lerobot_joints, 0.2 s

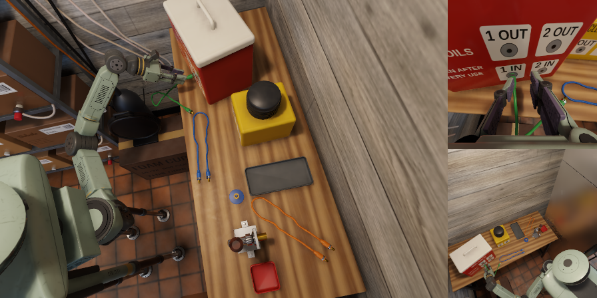R joints -102 80 59 91 75 75 25, 655 433 984, 77 -20 -61, -22 -97 5, 31. Torso joints 584. Base. Camera 612 -224 1767, 7 34 -94, 89 -44 -9
{"j1.pos": -102.3, "j2.pos": 79.6, "j3.pos": 58.8, "j4.pos": 90.8, "j5.pos": 75.3, "j6.pos": 74.7, "j7.pos": 24.8, "grip.pos": 25, "t1.pos": 584.2, "forward.pos": 0.0, "left.pos": 0.0, "turn_left.pos": 0.0}

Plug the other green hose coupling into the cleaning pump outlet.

{"j1.pos": -98.7, "j2.pos": 80.4, "j3.pos": 56.9, "j4.pos": 84.5, "j5.pos": 68.3, "j6.pos": 81.6, "j7.pos": 32.7, "grip.pos": 25, "t1.pos": 584.2, "forward.pos": 0.1, "left.pos": 0.0, "turn_left.pos": 0.0}
